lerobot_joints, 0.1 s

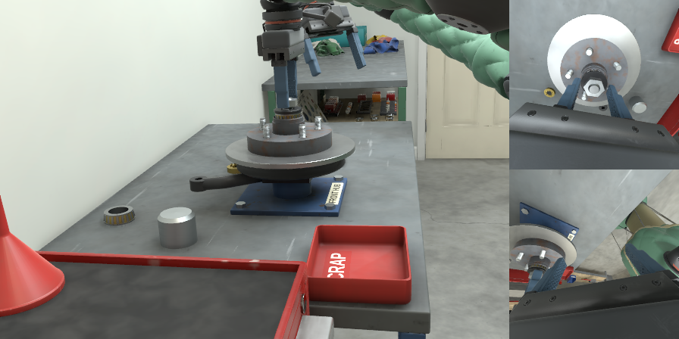R joints 143 65 -118 124 -39 84 -62, 523 -260 218, -19 39 -90, -90 -44 0, 110. L joints 117 20 -94 101 -64 90 -124, 658 -100 189, 0 0 -100, 42 91 0, 49. Torso joints 447. Camera 827 935 373, -9 -95 -29, -99 12 -7
{"right_j1.pos": 142.6, "right_j2.pos": 65.4, "right_j3.pos": -118.0, "right_j4.pos": 123.5, "right_j5.pos": -39.4, "right_j6.pos": 83.9, "right_j7.pos": -61.6, "right_grip.pos": 100, "left_j1.pos": 117.3, "left_j2.pos": 19.7, "left_j3.pos": -94.0, "left_j4.pos": 101.2, "left_j5.pos": -64.0, "left_j6.pos": 90.2, "left_j7.pos": -124.0, "left_grip.pos": 45, "t1.pos": 446.9}

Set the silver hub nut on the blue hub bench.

{"right_j1.pos": 142.6, "right_j2.pos": 65.4, "right_j3.pos": -118.0, "right_j4.pos": 123.5, "right_j5.pos": -39.5, "right_j6.pos": 83.9, "right_j7.pos": -61.6, "right_grip.pos": 100, "left_j1.pos": 114.8, "left_j2.pos": 19.9, "left_j3.pos": -91.1, "left_j4.pos": 101.3, "left_j5.pos": -65.9, "left_j6.pos": 92.3, "left_j7.pos": -144.5, "left_grip.pos": 8, "t1.pos": 447.5}
